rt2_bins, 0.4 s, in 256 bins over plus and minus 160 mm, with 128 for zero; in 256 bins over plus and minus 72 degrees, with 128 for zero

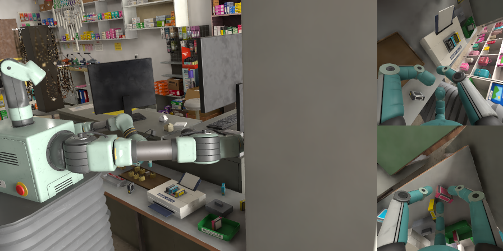R 491 -633 45, 0 0 -100, -97 -24 0, 37, tips 0 -26 147, 23 13 147, -23 13 147. L 462 -147 130, -23 -67 -70, -23 -67 71, 10, tips 0 0 146, 16 -9 108, -17 -10 108. Base. Camera -584 -924 699, 84 45 -30, 46 -89 -7

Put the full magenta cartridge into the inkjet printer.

0 127 128 128 128 128 128 199 128 132 128 125 126 128 131 126 128 128 128 128 128 128 128 237 128 128 128 128 128 128 128 128 128 128 128 128
